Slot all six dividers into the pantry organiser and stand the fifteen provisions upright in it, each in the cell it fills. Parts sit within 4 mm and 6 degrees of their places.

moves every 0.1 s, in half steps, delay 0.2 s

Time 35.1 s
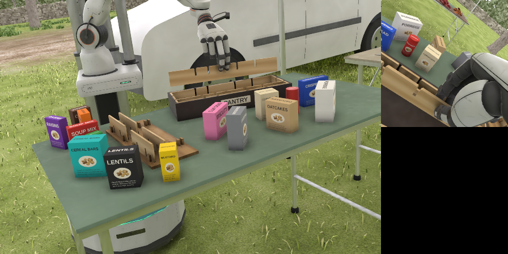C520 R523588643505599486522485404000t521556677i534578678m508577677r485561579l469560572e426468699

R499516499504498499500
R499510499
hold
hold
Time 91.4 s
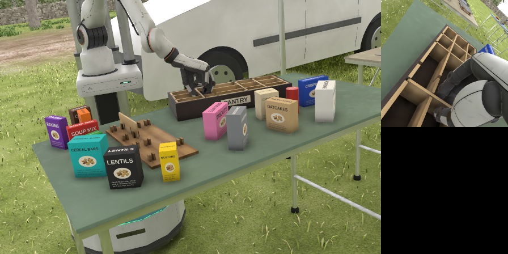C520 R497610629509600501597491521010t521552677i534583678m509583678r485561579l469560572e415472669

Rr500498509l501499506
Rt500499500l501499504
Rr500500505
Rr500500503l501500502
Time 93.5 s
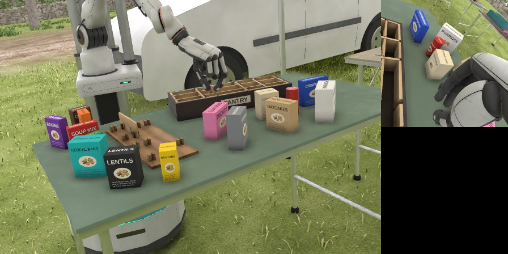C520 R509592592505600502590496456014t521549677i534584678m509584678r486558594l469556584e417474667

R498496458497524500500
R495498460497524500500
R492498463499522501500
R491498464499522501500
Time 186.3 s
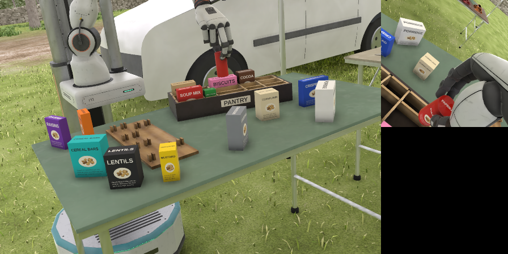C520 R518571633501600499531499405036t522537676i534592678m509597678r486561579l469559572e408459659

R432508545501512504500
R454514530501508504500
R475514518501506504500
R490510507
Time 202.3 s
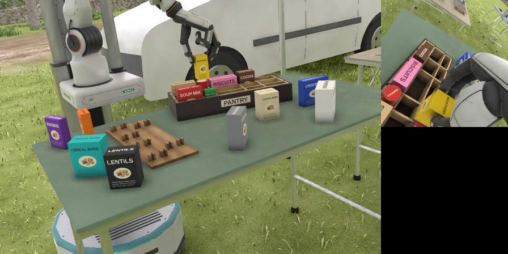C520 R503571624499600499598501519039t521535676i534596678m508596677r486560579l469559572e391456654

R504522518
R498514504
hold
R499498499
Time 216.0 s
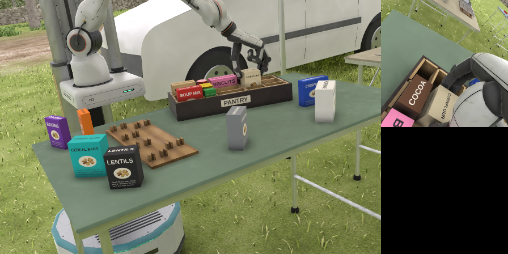C520 R550598640500600502598500521063t521524676i533608678m509608678r485561580l469559572e436473646

Rt500505500i500498500m500498500
R497498500t500499500i500501500m500501500
Rt500499500i500501500m500501500
Rt500499500i500502500m500502500
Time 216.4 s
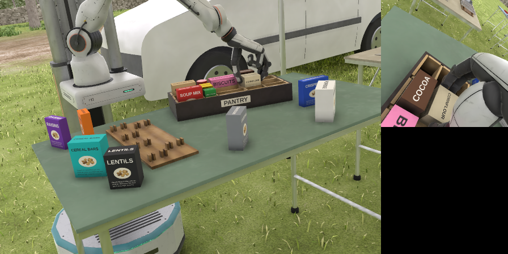C520 R550600640500600501598499521067t521522677i534610678m509610678r485561580l469559572e437474645

Rt500498500i500502500m500502500
Rt500495500i500505500m500505500r500499502l500499502
Rr500498506
Rt500497500r500498504l501497507
Rr500498509l501499504
R499496501l502497505
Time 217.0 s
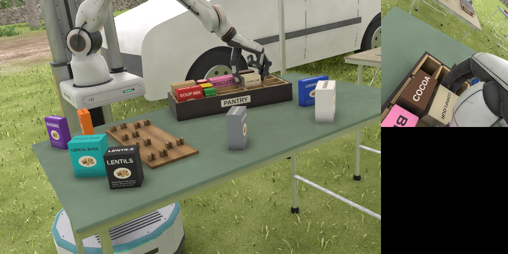C520 R550600640500600501598499521077t521517677i534615678m509615678r486559584l469557576e437474645

R499482501r500499507l501498504
R496466498500502500500t500503500i500497500m500497500r500500504l501499506
R490446490500504500500t500505500i500498500m500498500r500500502l500501503
R481440477500508500500t500502500m500498500r500500501l500501502
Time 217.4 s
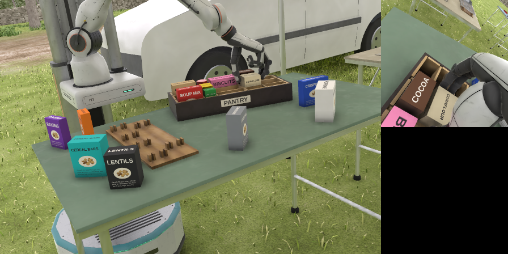C520 R550597640501600502598499520076t521518677i534615678m509615678r486557593l470555582e436473646

R466452455500516500500t500505500i500497500m500497500r500500499
R449476435499522501500t500499500i500499500m500499500r500500501
R443490422499526501500t500499500
R439498415500528500500
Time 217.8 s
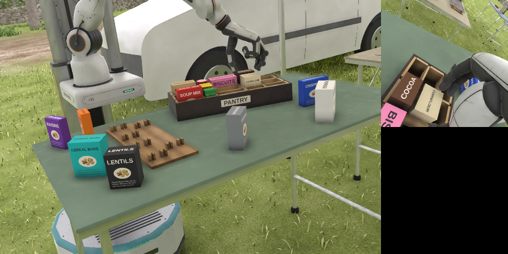C520 R543587631501600501600499509068t521522677i534612678m509612678r486557593l469555584e426467645

R436502412500530503500
R434502413500530503500
R436502412499528501500
R434502411497530503500r500500499
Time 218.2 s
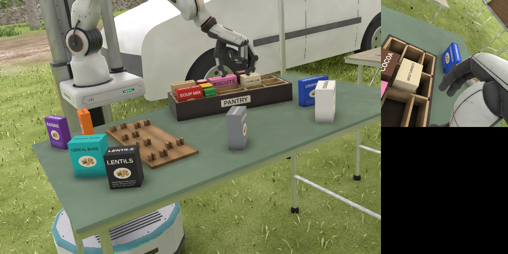C520 R530587612501600502599499487071t521520677i534612678m509612678r486557594l469555584e418463643

R434502411497530503500
R434504413499530501500
R434504413499530501500
R434504413497528503500
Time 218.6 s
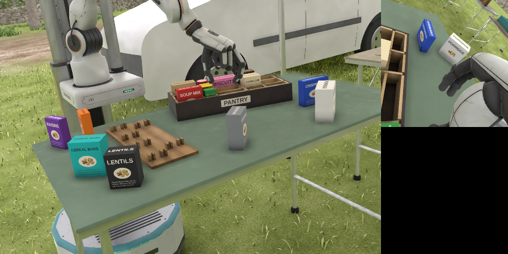C520 R516587593501600502593499464071t521520677i534612678m509612678r486557594l469555584e411462641

R433504412497530503500
R434504411497530503500
R433502409499530501500
R432502411499530501500
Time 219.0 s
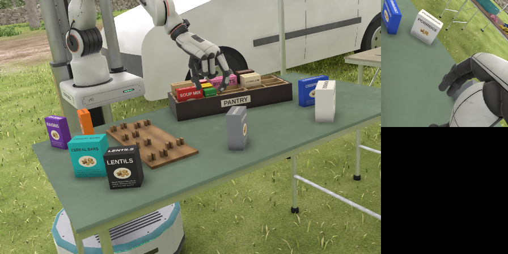C520 R503588574501600501583500444071t521520677i534612678m509612678r486557594l469555584e408461639

R433502412497530503500
R433502409497530503500
R433502409497530503500
R432502411499530501500
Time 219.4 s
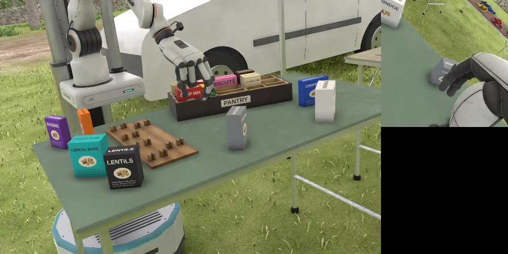C520 R489588555501600501568500427071t521520677i534612678m509612678r486557594l469555584e406461635

R433502412499530501500
R433500409497530503500
R433500412497530503500
R433500412497530503500
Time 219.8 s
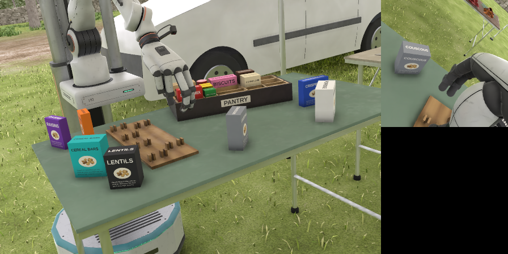C520 R475589536501600502550501413071t521520677i534612678m509612678r486557594l469555584e405463629

R433500412497530503500
R434500411499530501500
R436500412499530501500
R434500411497530503500
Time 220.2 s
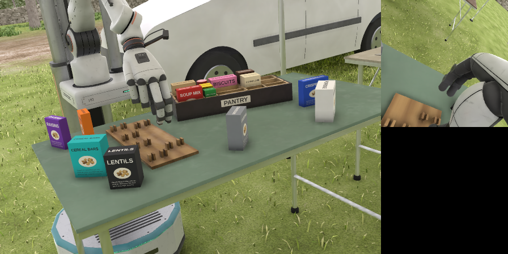C520 R462589517501600502529501404071t521520677i534612678m509612678r486557594l469555584e405466621

R436500412497530503500
R434500413497530503500
R441504421497528503500
R449510432497524503500
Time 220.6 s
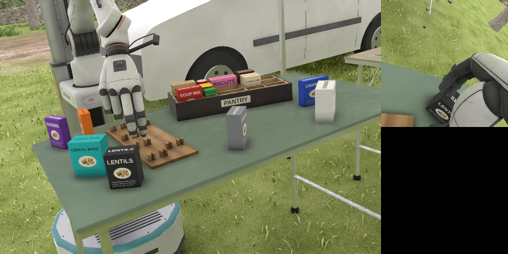C520 R448590498501600502506502400071t521520677i534612678m509612678r486557594l469555584e405472611

R466516455496516501500
R481516477496508501500
R492508491
hold
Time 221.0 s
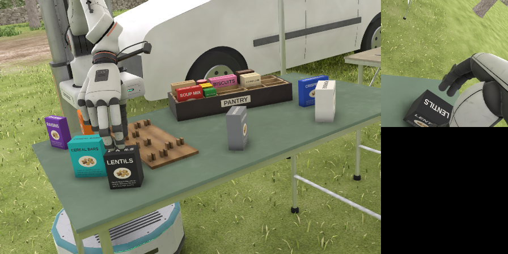C520 R440593487500600501494501400071t521520677i534612678m509613678r486557594l469555584e405476604

hold
R499500501500500500500
hold
hold
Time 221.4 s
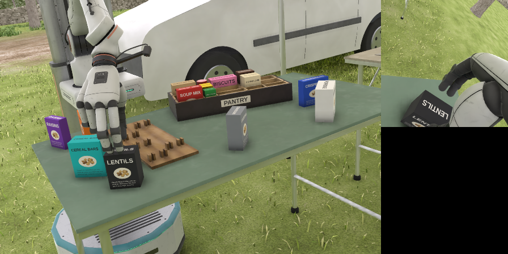C520 R440593487500600500493500400071t521520677i534612678m509613678r486557594l469555584e405477604

hold
hold
hold
R501498501
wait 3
R497504503
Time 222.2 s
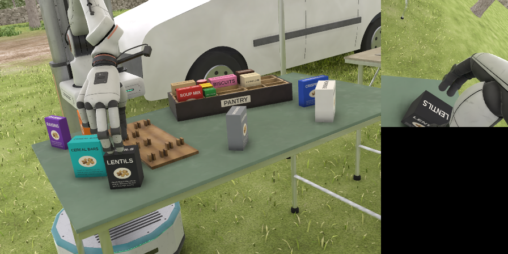C520 R440593487500600500493500400071t521520677i534612678m509613678r486557594l469555584e406477604

R497510503
R500520503
R500528503500502500500t500503500i500497500m500497500
R500532503i500498500m500498500
R499528501t501509499i499495499m500495499r500500497l501500498
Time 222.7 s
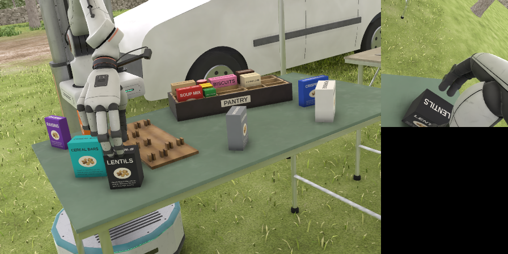C520 R440597487500600500493500400071t521520677i534612678m509612678r486557594l469555584e406478602

R499520501t500501500i500499500m500499500r500500501l501500500
R499512501t500505500i500496500m500496500r500500499l501500499
Rt499500500i500499500m500498500r500500502l500500501
Rt500504500i500495500m500495500l500500501
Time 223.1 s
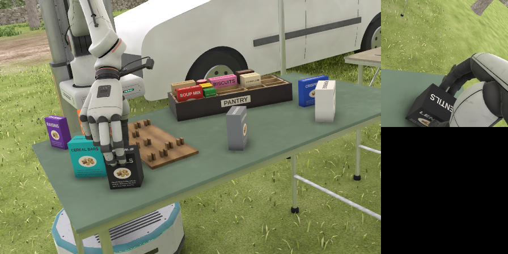C520 R440603487500600501492501400062t522526676i533609678m509609678r486557593l470555584e407480600

Rt500503500i500495500m500495500r500500501
Rt500503500
Rt500501500i500499500m500499500
Rt500508499i500497499m500497499r500500497l500500498
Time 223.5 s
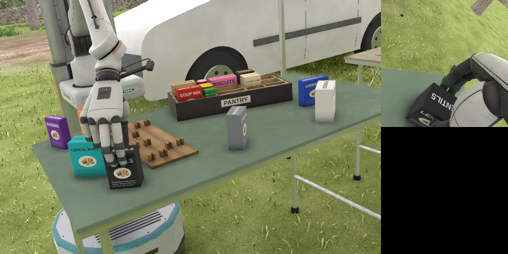C520 R440603487500600500492500400054t522528677i534604678m509604678r486557594l470555585e407480600

Rt501515498i499493499m500493498r500500496l501500496
Rt501518496i499491498m500491497r500500496l501501496
R500490503t501517497r500500496l501501496
R501478504t501518496i499490498m499490497r500500496l501501496
R511456514r500501496
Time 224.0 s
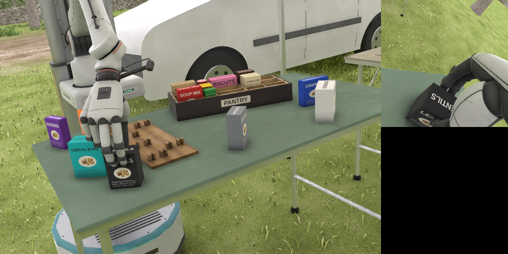C520 R440603487500600501492501400051t522531676i534603678m509604678r486557590l470556581e407480600

R525438532500498500500r500501496l500501497
R542436553500496500500r500501496l500501497
R558446569500496500500
R567462582500496500500r499501496l500501497
